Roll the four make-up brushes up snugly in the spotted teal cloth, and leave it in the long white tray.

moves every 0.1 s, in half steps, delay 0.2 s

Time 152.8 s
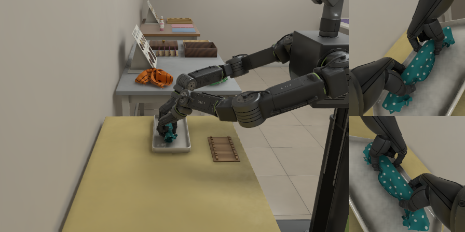C524 R494666600503600493407500462013t513525605i520552605m505549605r491534554l482533549e576614654 L495666576502600506595500469018t514478605i521450606m505444605r492466554l482467549e562609506

L502500499
hold
hold
hold
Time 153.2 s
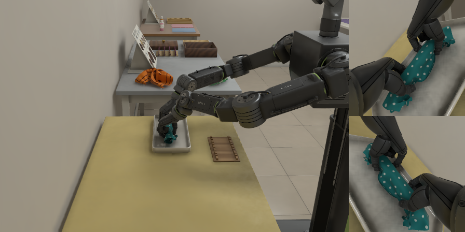C524 R494667600503600494407500463014t513524605i520552605m505549605r491534554l482533549e576614654 L495667576502600506595500469018t513478605i520450606m505444605r492466554l482467549e562609507

hold
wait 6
R503498501i500499500 L505496497t499497499m500499500
R504496499t499495500i500507501m501508501l500500501 L507494496t499504500i500494500m500493501
R507496500t499483500i500519501m501521501r500500501 L508494495t499515500i501483500m500484501r500500501
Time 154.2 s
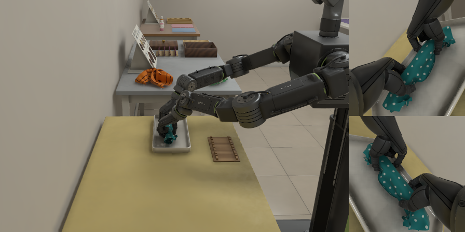C524 R494667600503600494407500463014t513524605i520552605m505549605r491534554l482533549e576614654 L495667576502600506595500469018t513478605i520450606m505444605r492466554l482467549e562609507

R508496502t499477500i500525500m500523501 L509496496t499522500i500473499m500480500l500501501
R510496501t500481499i500520499m500521499 L509498496i499477499m500485500
R510496501 L509498496
R510498501m500506499 L509498496m500497500
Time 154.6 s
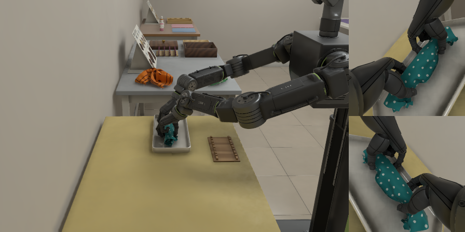C524 R495667601503600494407500463044t512511605i520568606m506567606r491534555l482533550e577614655 L496666576502600506595500469045t512490605i521435607m505430606r492466555l482467549e562609505

R510498501 L511498495
R510498501t500499500 L511498495
R510498501 L511498495
R511498502 L509498496
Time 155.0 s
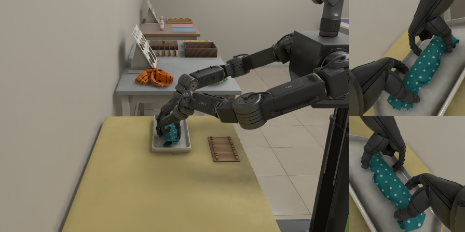C524 R496666601503600494407500463066t513501604i520579605m506578605r491534555l482533550e578614656 L497666576502600506595500469066t512500605i520421606m506422605r492466555l482468550e562610504

L509498496
R509498503e501494504 L509498496
R508498502e501494504 L509498496
R510498501 L509498496
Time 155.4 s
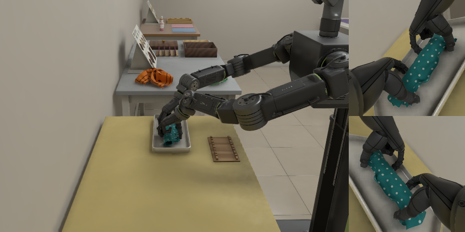C524 R497666602503600494407500463066t513500604i520579605m506578605r491534555l482533550e579614657 L498666575502600506595500469066t512500605i520421605m506421605r492466555l482468550e562610503

R510496501 L509496496
R509482499 L508482495
R507466500 L507466496
R504450499 L505450497
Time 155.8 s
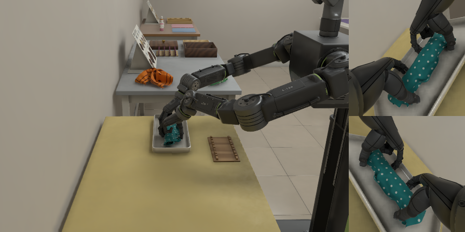C524 R498666602503600494407500463066t513500604i520579605m506578605r491534555l482533550e579614658 L499666575502600506595500469066t512500605i520421605m506421605r492466555l482468550e562610502

R504440502 L504440495
R507434507 L508436490
R510430515 L512430482e490466473
R517426527 L519426471
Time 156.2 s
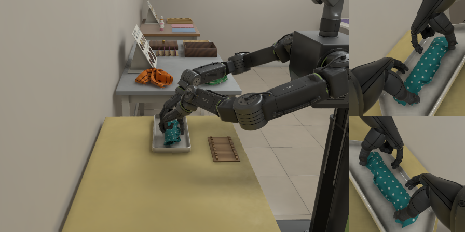C524 R499659602503600494407500463066t513500604i520579605m506578605r491534555l482533550e579610660 L500659575502600506595500469066t512500605i520421605m506421605r492466555l482468550e561607499

R523424540 L528424458
R531424556 L535426444
R536426567 L542428432
R541428574 L545428426
